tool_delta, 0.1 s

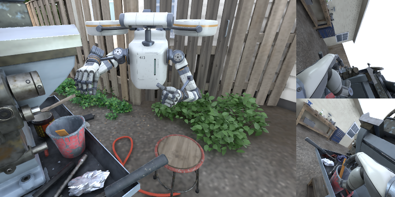R -240 293 604, 0 87 -49, -2 -49 -87, 44, tips 14 17 124, 21 76 125, 4 76 125, -12 77 122, -28 79 109. L 43 272 591, -83 -50 -24, -28 1 96, 30, tips 16 -16 107, 16 -78 107, 6 -44 74, -10 -40 66, -22 -39 60. Camera 1080, 0 48 88, 100 1 0

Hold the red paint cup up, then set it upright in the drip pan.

done
